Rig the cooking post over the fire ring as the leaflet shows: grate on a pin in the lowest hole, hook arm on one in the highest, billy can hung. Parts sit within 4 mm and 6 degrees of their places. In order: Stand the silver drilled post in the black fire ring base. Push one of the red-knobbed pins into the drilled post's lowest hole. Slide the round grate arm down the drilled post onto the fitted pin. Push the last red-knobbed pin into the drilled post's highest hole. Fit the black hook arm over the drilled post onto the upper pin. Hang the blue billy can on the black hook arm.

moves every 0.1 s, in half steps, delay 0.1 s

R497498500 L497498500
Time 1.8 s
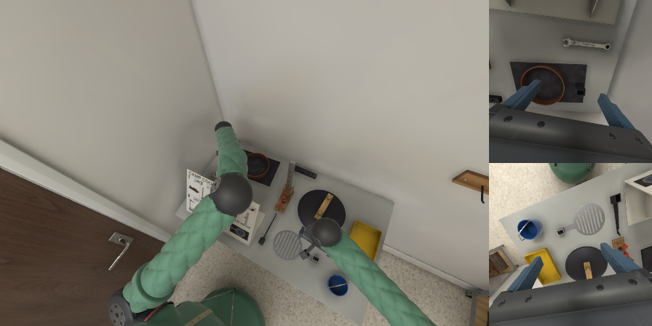C559 R545739289500600500419500559110e613699184 L454761413500600500419500559110e474642304

R501494502500504500500 L501488502
R508492501500510500460 L508476507
R519486505500518503460 L520450515500502497500
R532480508501528504460 L533424525502504496500e494496502
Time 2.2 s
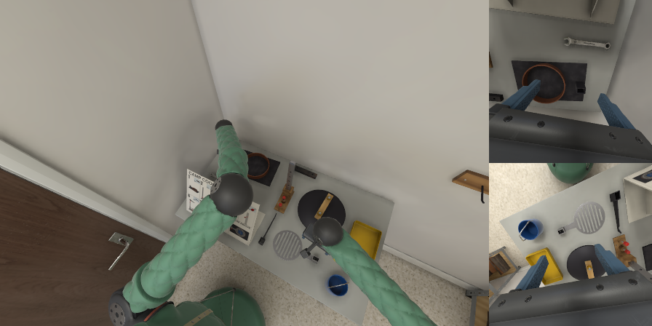C559 R546739289500600500422500563078e613699184 L455758414500600500419500559110e474642304

R542474510501536504476 L545400531502504496500e483482504
R546470512499542506500 L552384533501506494500e475476504
R546470512499542506500 L558374531502506493500e481478502
R546472512500542503500 L561376525502506493500e484484502
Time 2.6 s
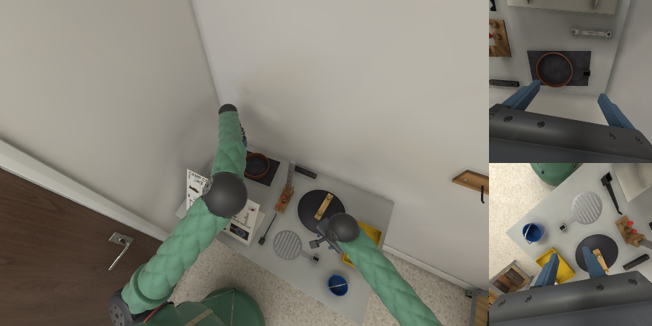C559 R557733292495600501445497583046e613698180 L467733421504600501422502562110e470634300

R548472513500542503500 L566374519502506493500e478480502
R550470514499542506500 L568374512502506493500e480484503
R547470514499542506500 L567374503502504493500e481484505
R547470514501542504500 L570376498502506493500e481486505
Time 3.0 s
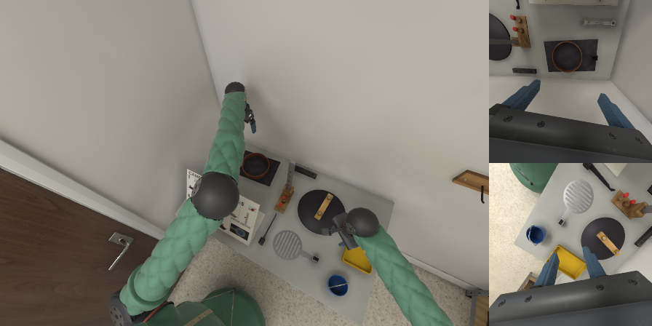C559 R566729294492600502469496595046e613697177 L480711424507600502424504565110e466629298

R546472512501542504500 L571376492502506493500e479486509
R547472514501542504500 L573378485502506493500e482490509
R548470515499544506500 L576378480502506493500e487494510
R547470514499542506500 L575382476502506493500e488498514
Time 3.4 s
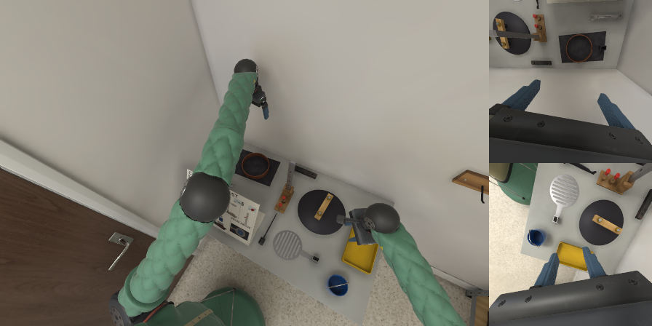C559 R577723297489599505499495600046e613695175 L495686422511599504427506568110e461622295

R550470514501542504500 L579382470502506493500e491502515
R548472513501542504500 L577388464501506492500e500508516
R548470513501544504500 L580388456501508492500e504512517
R547470514499542506500 L561416464502506493500e503516520
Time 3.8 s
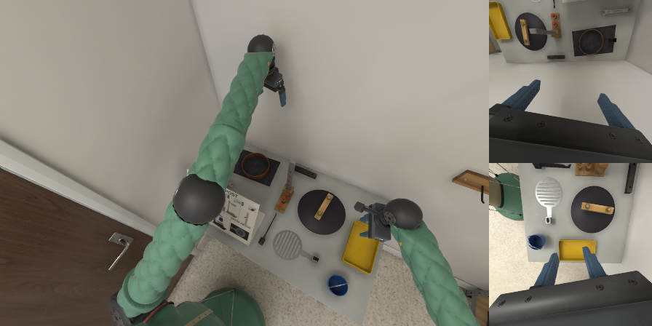C559 R589717300487599509533496594046e613692174 L515659414517599504431509572110e459618292

R534478511500530503500 L528456480e504518525
R513488507500514500500
hold
L496500501
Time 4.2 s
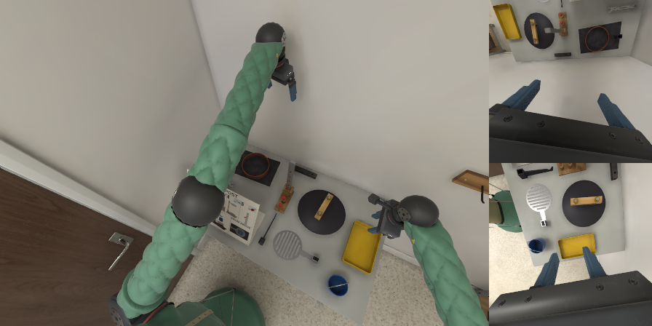C559 R594715302487599510546497589046e612692175 L519654411518598505432509573110e459618292

hold
hold
R498494497
R495492497 L492496496
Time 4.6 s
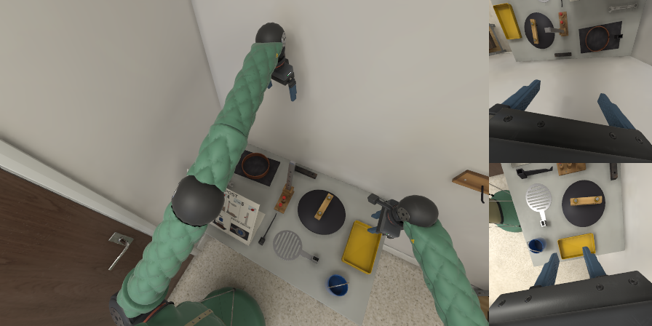C559 R594715302487599511546497589046e612692174 L519654411518598505432509573110e459618292

hold
hold
hold
hold
hold
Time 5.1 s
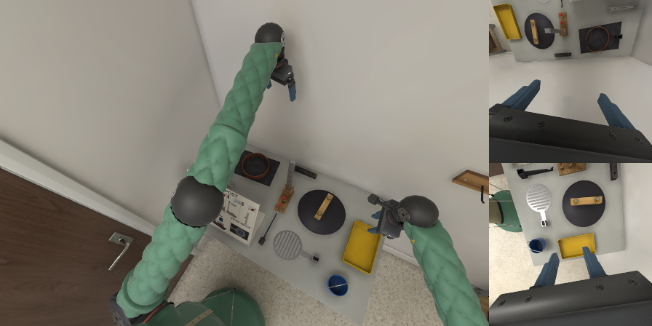C559 R594714302487599511546496589046e612691174 L518654411518598505432509573110e458618292

R496492498 L496492498
R496482498e500490510 L496482498e508506527
R496468498e500476510 L496470498e508492527
R496456501e500464513 L495458497e508480527
